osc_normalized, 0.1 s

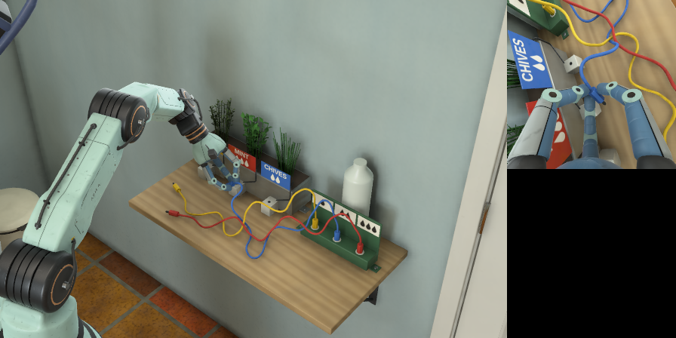R 558 301 86, 35 -50 -79, -66 47 -59, 11, tips 0 -12 145, 14 10 147, -11 3 145. Base. Camera -115 -1028 1290, 38 69 -62, 87 -49 0

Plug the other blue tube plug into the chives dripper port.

[0.022, -0.036, 0.015, -0.120, -0.078, 0.108, 1.00, 0.000, 0.000, 0.000, 0.000, 0.000, 0.000, 0.000, 0.000, 0.000, 0.000, 0.000, 0.000]
